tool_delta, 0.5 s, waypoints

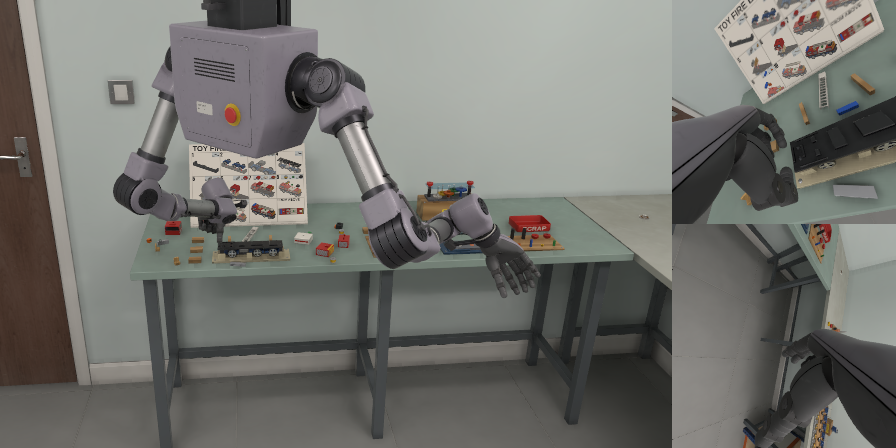R 436 742 1369, 34 76 -55, 57 30 76, 96, tips 15 -12 123, 26 105 124, 5 106 125, -16 106 122, -40 102 103. L -355 860 1887, 0 100 -1, 35 -1 -94, 15, tips 15 -26 108, 23 -68 109, 5 -43 74, -11 -40 66, -27 -38 59. Base. Camera 934, 1 39 92, 100 -2 0

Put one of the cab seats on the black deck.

R500500500500500500500 L372489523501500440501t500500500i500500500m500500500r500500499l500500500 B500500500
